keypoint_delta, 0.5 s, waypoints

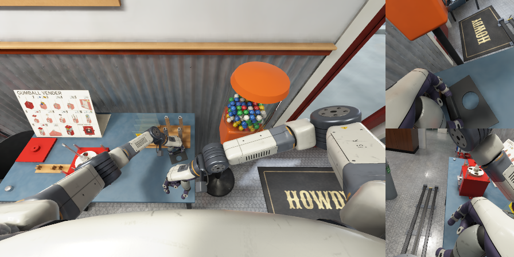R -63 604 121, -14 89 -44, -96 -2 28, 28, tips 15 17 125, 15 76 126, 7 43 74, -10 40 66, -21 39 60. L -93 845 401, 4 99 -10, -95 0 -32, 26, tips 15 -18 124, 15 -74 125, 6 -43 74, -10 -40 66, -22 -39 59. Base. Head 0 56. Camera 864, 0 83 56, 100 0 0

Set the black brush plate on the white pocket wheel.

R500500500496500501504500499t500500500i500500500m500500500r500500500l500500499 L499487500516499505484500495t501479496i502522495m501500495r500500495l501499497 B500500500 E500500
